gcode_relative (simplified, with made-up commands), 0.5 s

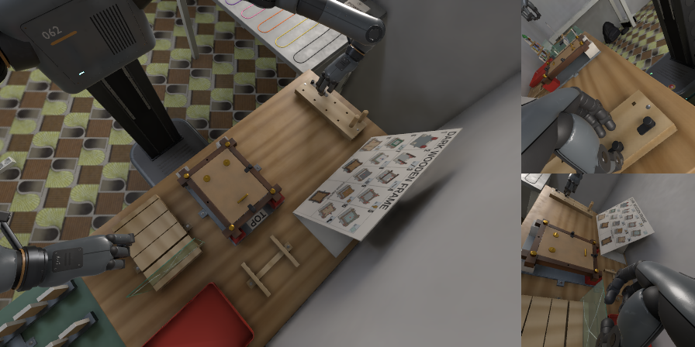R 541 -259 247, 1 1 -100, 49 87 1, 9, tips 17 28 108, 25 64 109, 6 44 75, -13 40 66. L 481 556 50, 0 -1 -100, 5 100 -1, 30, tips 17 -24 123, 26 -71 125, 6 -71 125, -13 -40 66. Base. Camera 751 -66 805, -22 26 -94, 68 73 4

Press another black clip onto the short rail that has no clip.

T1 G91 G1 X0.0 Y0.0 Z0.0 A0.0 B0.0 C0.0 S8.6
T2 G91 G1 X1.3 Y0.5 Z-12.4 A0.2 B-0.2 C0.2 S16.0
T2 M100 (thumb) 0.1 -4.2 0.1
T2 M100 (index) -1.8 8.5 0.0
T2 M100 (middle) 0.0 8.5 0.0
